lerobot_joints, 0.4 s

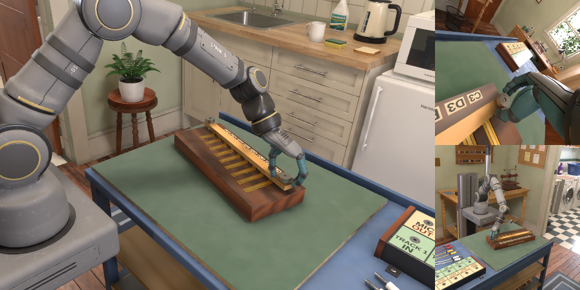R joints 10 34 -7 93 -44 44 94, 518 -218 88, 0 0 -100, 18 -98 0, 37, tips 10 15 104, 20 64 105, 6 65 105. Torso joints 567. Base. Camera -71 -576 540, 63 60 -49, 71 -70 5
{"j1.pos": 9.7, "j2.pos": 34.2, "j3.pos": -7.1, "j4.pos": 93.2, "j5.pos": -43.6, "j6.pos": 44.4, "j7.pos": 94.4, "grip.pos": 46, "thumb_x.pos": 10.2, "thumb_y.pos": 14.5, "thumb_z.pos": 103.9, "index_x.pos": 19.9, "index_y.pos": 63.7, "index_z.pos": 105.0, "middle_x.pos": 6.2, "middle_y.pos": 65.0, "middle_z.pos": 105.1, "t1.pos": 567.4, "forward.pos": 0.0, "left.pos": 0.0, "turn_left.pos": 0.0}

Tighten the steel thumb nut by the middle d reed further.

{"j1.pos": 11.2, "j2.pos": 31.9, "j3.pos": -5.0, "j4.pos": 93.2, "j5.pos": -43.9, "j6.pos": 45.8, "j7.pos": 92.4, "grip.pos": 47, "thumb_x.pos": 12.0, "thumb_y.pos": 14.0, "thumb_z.pos": 103.8, "index_x.pos": 20.2, "index_y.pos": 63.9, "index_z.pos": 104.9, "middle_x.pos": 5.7, "middle_y.pos": 63.8, "middle_z.pos": 105.1, "t1.pos": 567.5, "forward.pos": 0.1, "left.pos": -0.1, "turn_left.pos": 0.0}
